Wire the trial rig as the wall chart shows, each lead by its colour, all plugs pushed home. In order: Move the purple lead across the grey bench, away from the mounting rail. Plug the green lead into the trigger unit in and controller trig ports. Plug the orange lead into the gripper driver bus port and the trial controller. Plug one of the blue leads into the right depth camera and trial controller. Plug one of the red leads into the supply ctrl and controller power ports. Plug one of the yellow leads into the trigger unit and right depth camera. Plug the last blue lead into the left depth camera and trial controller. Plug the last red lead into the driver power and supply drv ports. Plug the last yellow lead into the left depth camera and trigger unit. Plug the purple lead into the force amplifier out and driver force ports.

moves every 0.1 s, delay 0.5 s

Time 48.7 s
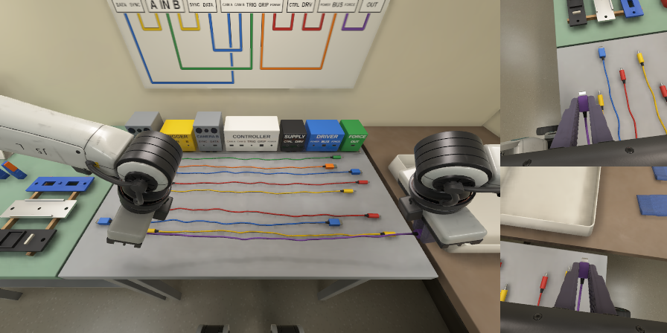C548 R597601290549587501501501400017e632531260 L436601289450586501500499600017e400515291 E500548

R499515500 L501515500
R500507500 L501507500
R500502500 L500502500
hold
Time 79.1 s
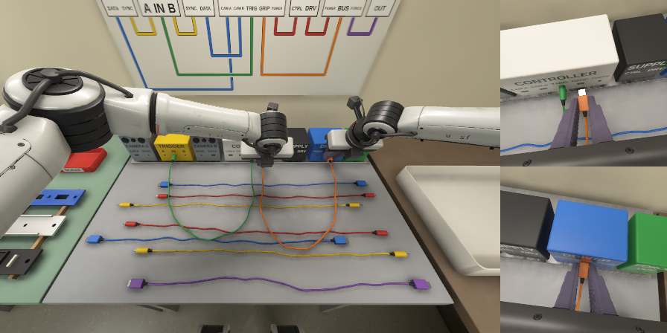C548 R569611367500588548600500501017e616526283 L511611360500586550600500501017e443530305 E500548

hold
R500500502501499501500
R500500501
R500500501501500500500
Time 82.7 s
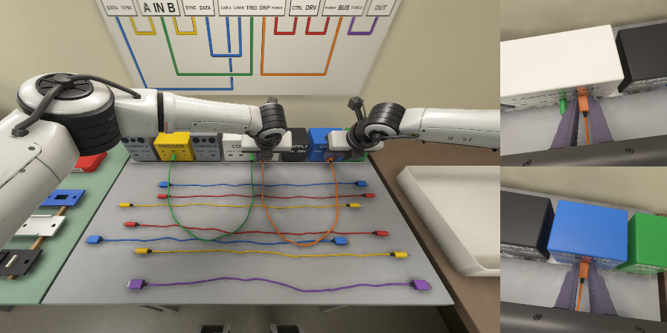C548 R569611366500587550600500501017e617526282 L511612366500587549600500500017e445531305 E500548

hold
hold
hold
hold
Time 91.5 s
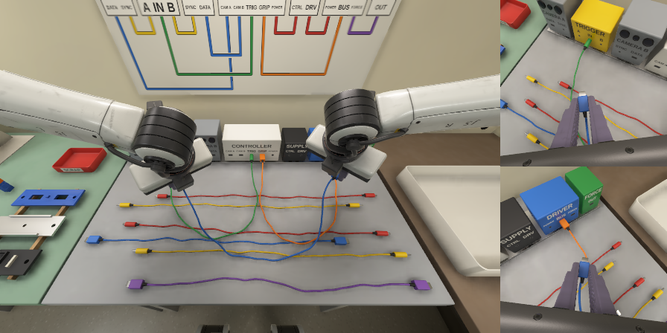C548 R556592332533587537575499434017e604513290 L455593326472587541583501556017e404511291 E500548

R461503512500483500500 L513507525500518500500
R461504512500482500500 L511515525501514499500
R463503511500483501500 L509523524501510499500
R469502510500486501500 L505529522500506500500
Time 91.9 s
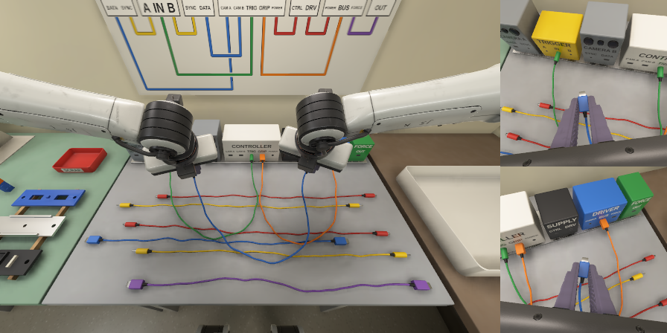C548 R537594340520587546592499460017e594516296 L462596338486587547596500527017e402513291 E500548

R476502508501489500500 L502530521
R485502504501493500500 L501522520
R493501502500497501500 L500511518
R498500501500499501500 L500503511
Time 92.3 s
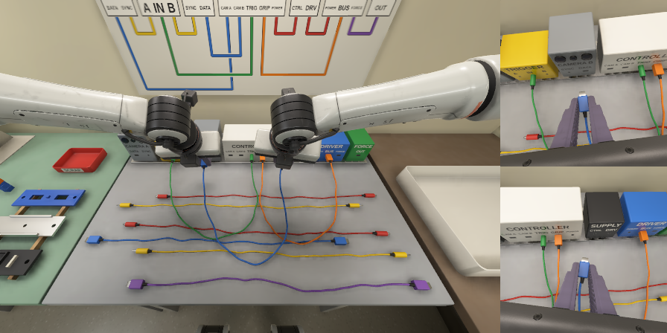C548 R522596344509587549598499482017e587517299 L467599348497587549600500505017e402516292 E500548

hold
hold
L500500500
hold
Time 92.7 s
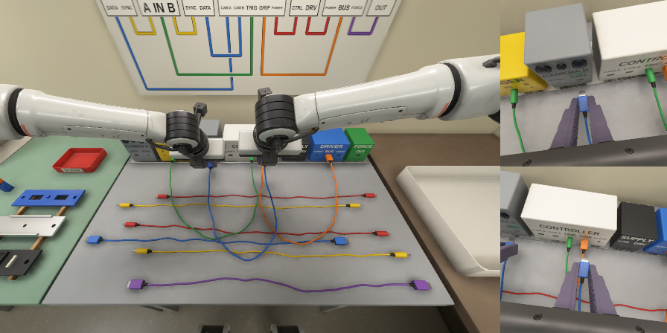C548 R511597348501586550600499499017e582519301 L468611358499587549600501500017e406524295 E500548

L499500501
L499499503
L499499504
L500500505
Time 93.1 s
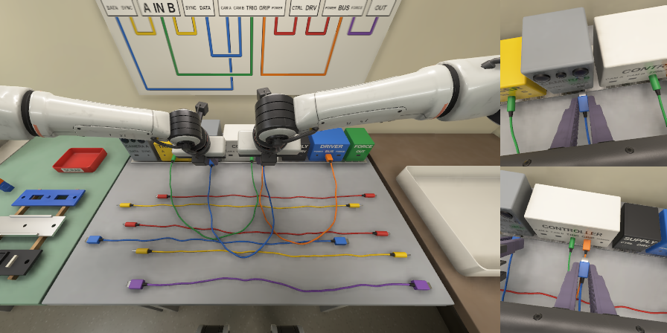C548 R510597348500586550600500500017e582519301 L468612361500587549600500500017e406525296 E500548

L500500505
L500500505
L501500505
L501500505
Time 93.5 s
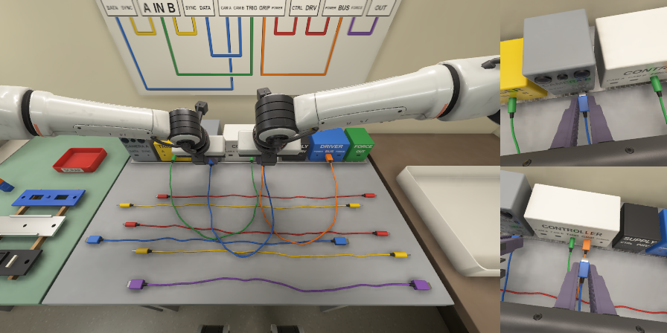C548 R510597348500586550600500500017e582519301 L468612362499587549600501500017e406525296 E500548

L500500506
L500500507
L500500508
L499500510
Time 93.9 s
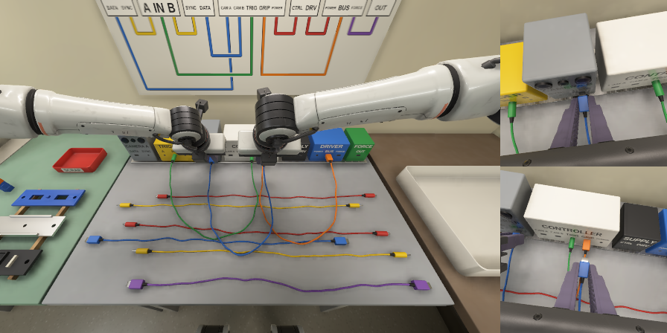C548 R510597348500586550600500500017e582519301 L468612364499587549600501500017e407525297 E500548

L499500511
L499500510
L499500512
L500501501500500500500
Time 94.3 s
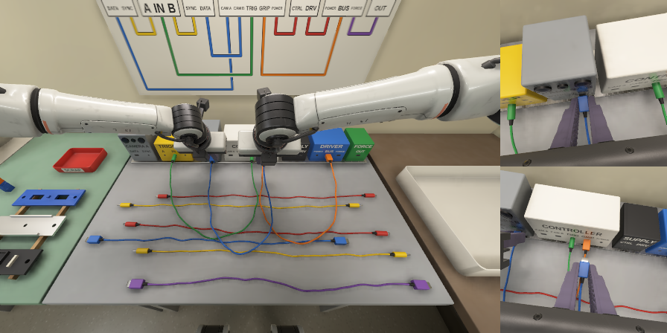C548 R510597348500586550600500500017e582519302 L468612365499588548600501500017e408525297 E500548

L500501501502500500500
hold
L500500502
hold
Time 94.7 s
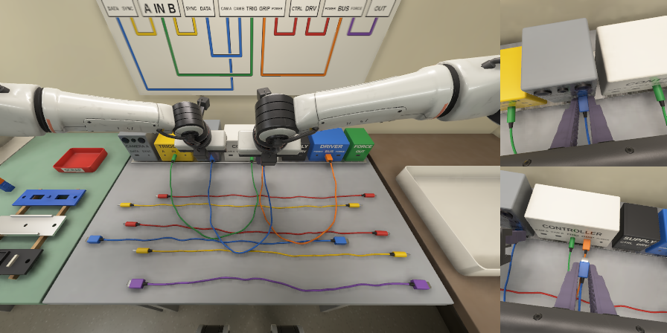C548 R510597348500586551600500500017e582519302 L468612366499588548600501500017e409525298 E500548

hold
hold
L500500501501500499500
hold
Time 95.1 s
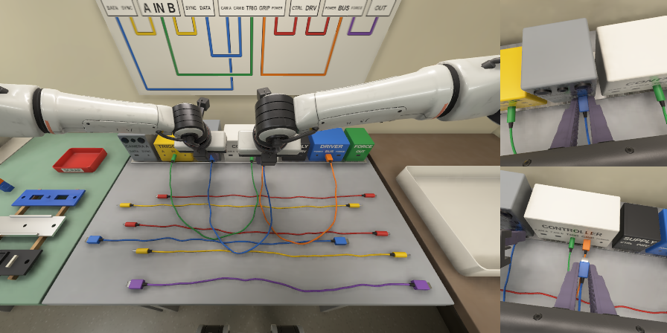C548 R510597348500586550600500500017e582519302 L468612366499587549600501500017e408525297 E500548

L499500501501500500500
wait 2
L499500501500500500514
L500500501500500500508
hold
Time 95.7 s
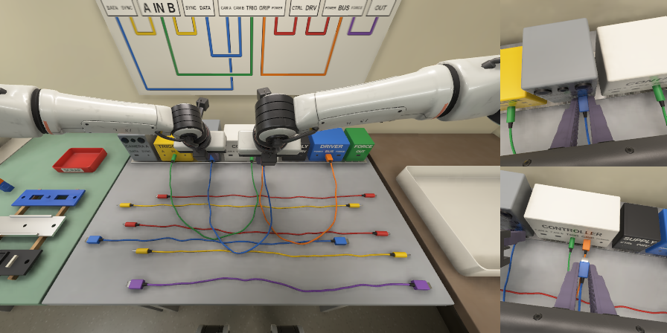C548 R510597348500586550600500500017e582519301 L468612366500587549600500500017e408525297 E500548

hold
hold
L500500499
L500496498
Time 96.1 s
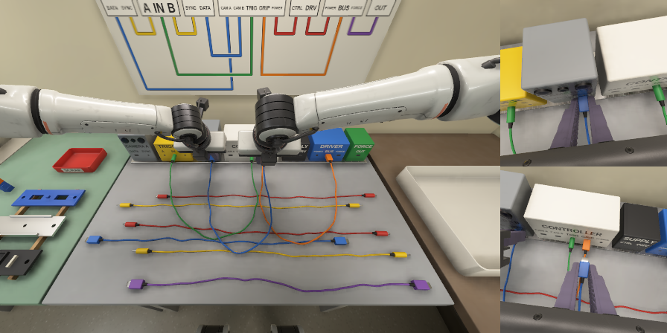C548 R510597348500586550600500500017e582519301 L468612366500587549600500500017e408525297 E500548

L499487497
R495500500 L498478494
R486500501 L494471489
R474501503 L484473486
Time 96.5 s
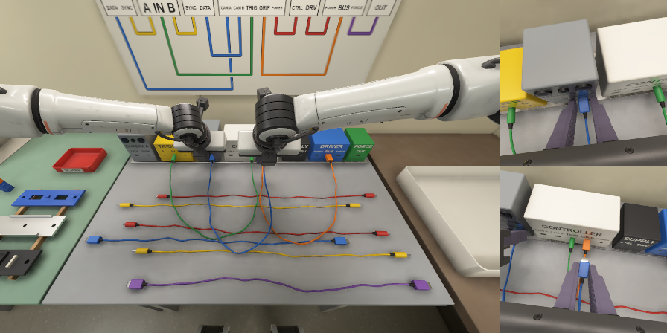C548 R510597348500586550600500500017e582519301 L468612366500587549600500500025e408525297 E500548

R464502505 L472482483
R464510508 L466491482
R473522511 L469495484
R485529515 L477497488
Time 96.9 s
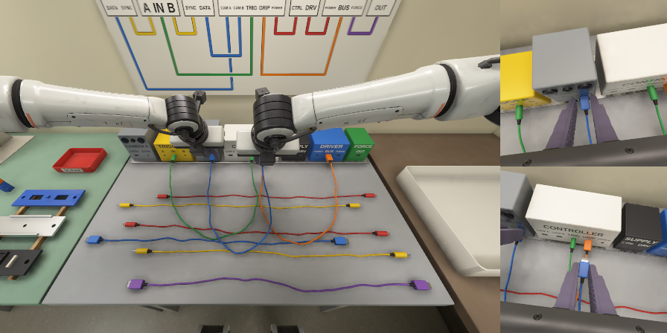C548 R508597348500586550600500500017e579519302 L466603363500587550600500500025e404521294 E500548

R495530518 L485498492
R500523518 L491500496
R501513518 L496500499500499500500
R500505514500499500500
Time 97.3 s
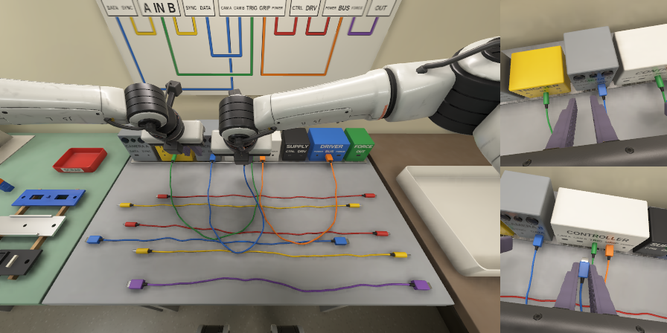C548 R495600351500587550600500500017e568521304 L455598356500587550600500500025e395518288 E500548

hold
R500500501
hold
hold
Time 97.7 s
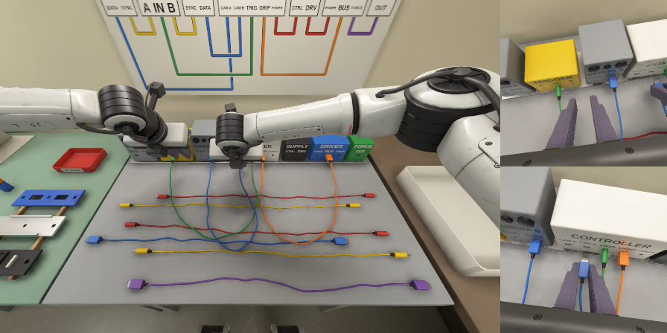C548 R492611358500587550600500500017e561529305 L449597353500587550600500500025e388518282 E500548

R501500501
R501499502
R501499504
R501500505
R500500504
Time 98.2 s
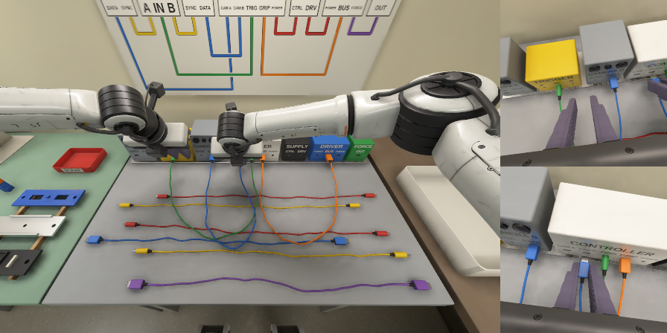C548 R492612361500587550600500501017e561531305 L449597353500587550600500501025e388518282 E500548

R500500504
R500500505
R500500506
R500500506
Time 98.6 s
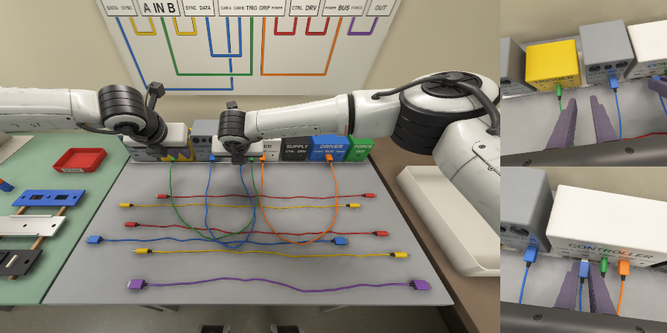C548 R493612363500587550600500501017e561531305 L449597353500587550600500501025e388518282 E500548

R500500507 L500501500
R501500509
R501500510
R501500511
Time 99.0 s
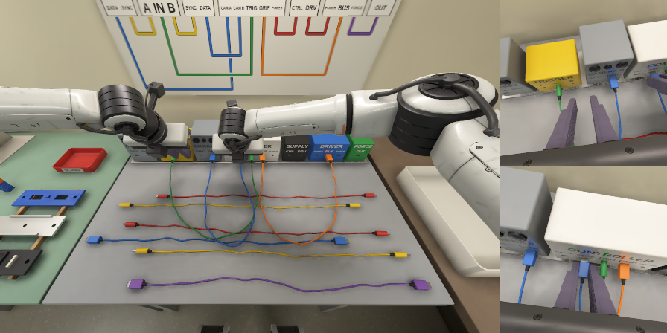C548 R493612364500587550600500501017e560531306 L449597353500587550600500501025e388518282 E500548

R501500510
R501500512
R501500514
R500501501501500500500
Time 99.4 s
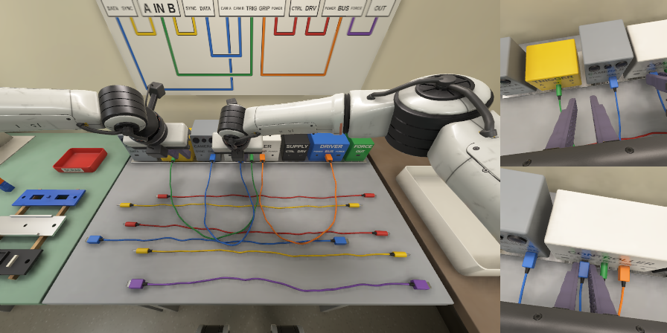C548 R492612366500587549600500501017e559532306 L449597353500587550600500501025e388518282 E500548

R500501501502500500500
hold
hold
hold
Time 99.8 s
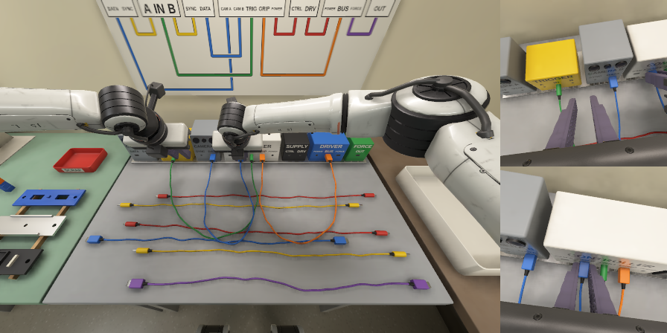C548 R492612366500588548600500501017e558532306 L449597354500587550600500501025e387519282 E500548

hold
R501500501502500501500
hold
hold
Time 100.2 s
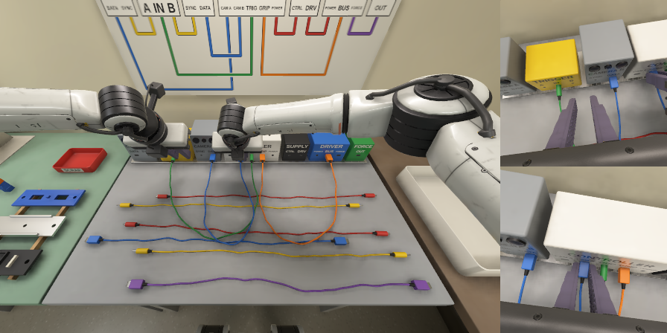C548 R492612366500587549600499501017e559532306 L449597353500587550600500501025e388518282 E500548

R500500501500501499515 L499501499500498500500
R500498500500500499508 L499501498500496500500
R501489498500500500500 L498502497500494500500
R502478495 L497502496500491500500
R509466490501503500500 L496503493500487500500
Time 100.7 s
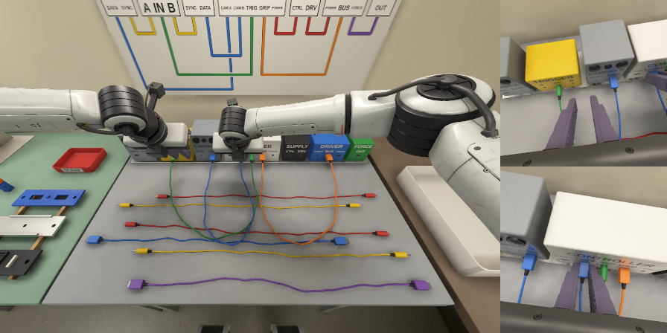C548 R492612366499586550600500501017e560531305 L449597353500587550600500501025e388518282 E500548

R518471486500507500500 L495505491500484500500
R528482487500512500500 L495507491500482500500
R536493487500516500500 L494506491500482500500
R539498488499518499500 L494505491500482501500
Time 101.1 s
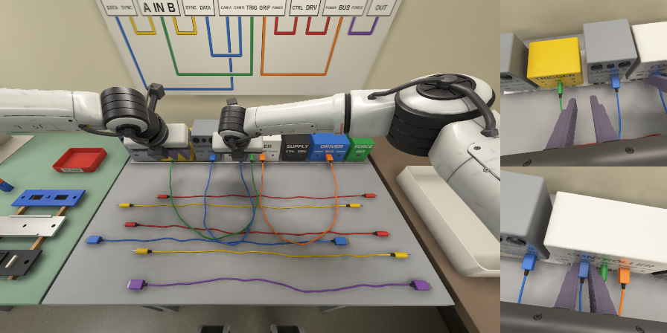C548 R493609365500587550600500501025e561529305 L448598352496587549600500508025e389518282 E500548

R540500488499519499500 L494505491500482501500
R540500488499518500500 L494506491500482500500
R540499488500518500500 L494506491500481500500
R540498488500518499500 L494505491500481500500
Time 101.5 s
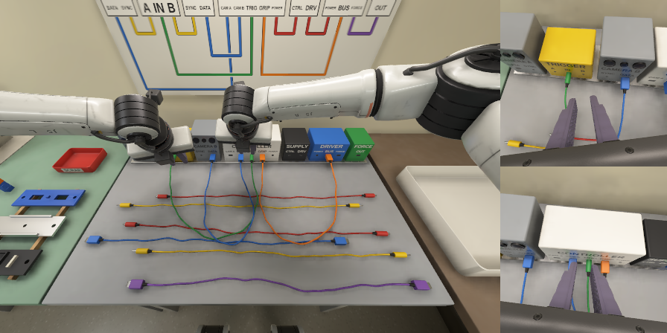C548 R502599360506586550599501488025e569522304 L446600349484587547595500533025e392519286 E500548

R540498488499518499500 L494506491499482500500e510501507
R539499488499518499500 L493506491499482500500e511501507
R539499488500518500500 L494505491500482500500
R540499488500518500500 L494505491500481500500
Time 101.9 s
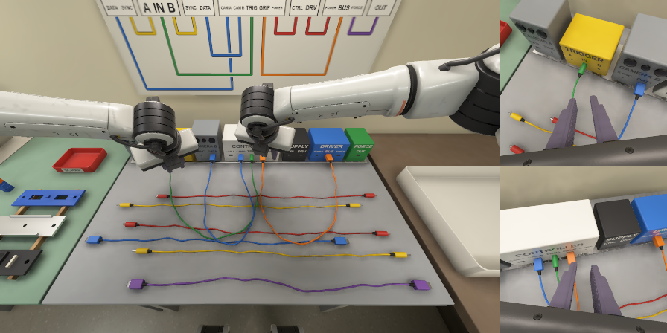C548 R518598355518587547593500464025e576521303 L444602345473587542584500554025e396520289 E500548

R540500488499518499500 L494506491500481500500
R539502488499518499500 L494506491500482500500
R539503488500518500500 L494505491500482500500
R539505487500518500500 L494505490500482500500
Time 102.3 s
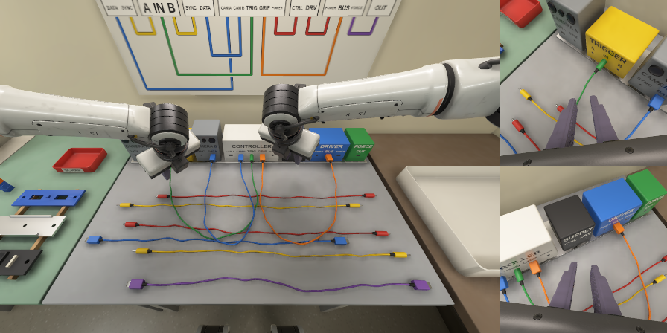C548 R535597350530587540580500440025e584520301 L441604341462587532565500576025e401521292 E500548

R539507488500518499500 L494506491500482500500
R538510488500518499500 L494505492500484500500
R538512488499518500500 L495504493500486501500
R537514489499518500500e516505490 L497503495500491500500
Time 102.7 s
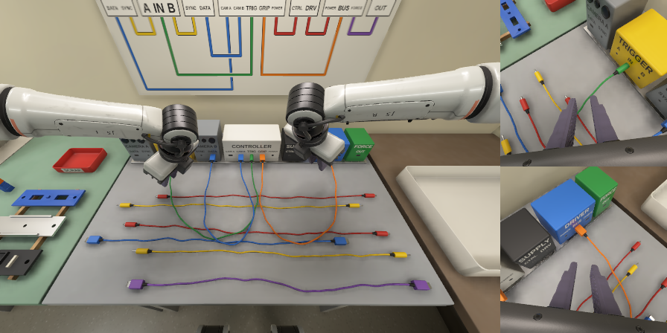C548 R555598344541587529558500418025e596521296 L438607337454587519538500593025e404524295 E500548

R536515489500517500500 L499502498500495500500
R532513490500516499500 L499501499500497500500
R528512491500514499500 L500501499500498500500
R520509494500510500500 L499501499500498500500
